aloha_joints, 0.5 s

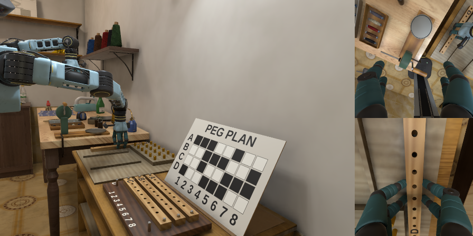R joints 82 19 -109 56 -84 68 152, 580 -154 25, 0 0 -100, 43 90 0, 23, tips 19 -19 130, 19 21 131, -19 21 131, -19 -19 130. L joints 117 31 -97 89 -67 97 -32, 480 112 340, 0 0 -100, 0 -100 0, 112, tips 19 66 131, 19 -66 131, -19 -66 131, -19 66 131. Torso joints 663. Base. Camera -326 -1101 383, 83 54 -15, 55 -84 4
[2.043, 0.536, -1.697, 1.546, -1.170, 1.699, -0.560, 1.00, 0.019, 0.066, 0.131, 0.019, -0.066, 0.131, -0.019, -0.066, 0.131, -0.019, 0.066, 0.131, 1.440, 0.339, -1.901, 0.982, -1.463, 1.190, 2.654, 0.21, 0.019, -0.019, 0.130, 0.019, 0.021, 0.131, -0.019, 0.021, 0.131, -0.019, -0.019, 0.130, 0.663, 0.000, 0.000, 0.000]

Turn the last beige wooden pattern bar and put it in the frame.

[2.043, 0.537, -1.697, 1.548, -1.170, 1.698, -0.559, 1.00, 0.019, 0.066, 0.131, 0.019, -0.066, 0.131, -0.019, -0.066, 0.131, -0.019, 0.066, 0.131, 1.509, 0.390, -1.888, 1.077, -1.455, 1.244, 2.679, 0.08, 0.018, 0.004, 0.120, 0.019, -0.014, 0.113, -0.019, -0.013, 0.113, -0.019, 0.013, 0.113, 0.663, 0.000, 0.000, 0.000]
